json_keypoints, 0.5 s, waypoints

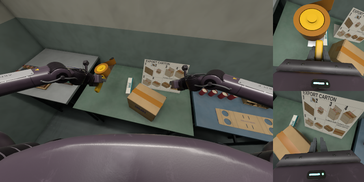R 532 -246 321, 60 16 -79, 26 -97 0, 11. L 534 254 336, 55 -23 -80, -12 -97 20, 22. Base. Camera 126 2 847, 54 1 -84, 2 -100 0
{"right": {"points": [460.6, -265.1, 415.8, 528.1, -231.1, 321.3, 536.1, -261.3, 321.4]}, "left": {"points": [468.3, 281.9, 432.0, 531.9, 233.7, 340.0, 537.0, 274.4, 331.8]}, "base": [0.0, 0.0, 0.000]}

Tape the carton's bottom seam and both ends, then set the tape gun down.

{"right": {"points": [460.3, -265.3, 415.9, 527.8, -231.4, 321.4, 535.9, -261.5, 321.5]}, "left": {"points": [459.3, 267.7, 417.8, 527.6, 239.1, 322.9, 532.8, 258.7, 322.8]}, "base": [0.1, 0.1, 0.000]}
